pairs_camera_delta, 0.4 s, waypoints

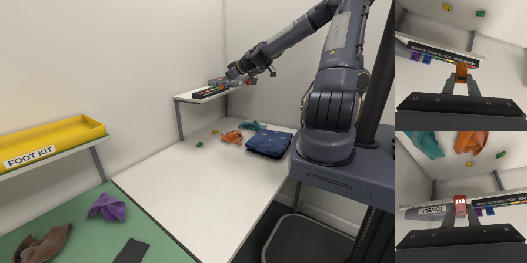R 298 -316 1096, -47 44 76, -72 31 -63, 27. L 126 -261 933, -59 27 76, -58 51 -63, 27. Base. Camera 563, -9 -91 -41

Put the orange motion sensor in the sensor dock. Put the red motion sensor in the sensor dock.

R: position x=-54 y=-35 z=-29 rotation rx=+5.2 ry=-7.9 rz=-0.1 grip=-27 | L: position x=-35 y=-17 z=+26 rotation rx=-4.9 ry=+1.9 rz=+7.4 grip=-26
